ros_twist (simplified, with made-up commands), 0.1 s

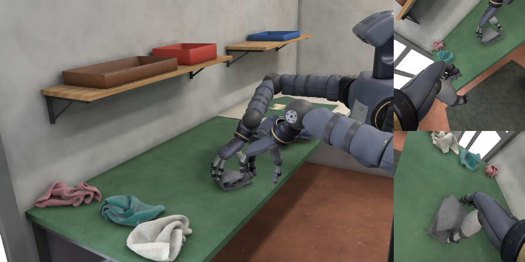R 549 -50 36, 0 0 -100, 88 47 0, 96, tips 15 -12 123, 21 105 125, 4 106 125, -13 107 122, -28 102 103. L 459 288 193, 0 0 -100, -82 58 0, 52, tips 15 -13 124, 21 -80 125, 4 -80 125, -13 -81 122, -27 -83 109. Base. Camera 548 1229 647, 9 -94 -32, -100 -7 -5

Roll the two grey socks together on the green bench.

right_twist: {linear: {x: -0.011, y: -0.009, z: -0.043}, angular: {x: 0.00, y: 0.00, z: 0.00}}
right_gripper: {position: 0.096}
right_thumb: {thumb_x: 0.000, thumb_y: 0.000, thumb_z: 0.000}
right_index: {index_x: 0.000, index_y: 0.000, index_z: 0.000}
right_middle: {middle_x: 0.000, middle_y: 0.000, middle_z: 0.000}
right_ring: {ring_x: 0.000, ring_y: 0.000, ring_z: 0.000}
right_little: {little_x: 0.000, little_y: 0.000, little_z: 0.000}
left_twist: {linear: {x: 0.000, y: 0.000, z: 0.000}, angular: {x: 0.00, y: 0.00, z: 0.00}}
left_gripper: {position: 0.052}
left_thumb: {thumb_x: 0.000, thumb_y: 0.000, thumb_z: 0.000}
left_index: {index_x: 0.000, index_y: 0.000, index_z: 0.000}
left_middle: {middle_x: 0.000, middle_y: 0.000, middle_z: 0.000}
left_ring: {ring_x: 0.000, ring_y: 0.000, ring_z: 0.000}
left_little: {little_x: 0.000, little_y: 0.000, little_z: 0.000}
cmd_vel: {linear: {x: 0.000, y: 0.000}, angular: {z: 0.00}}
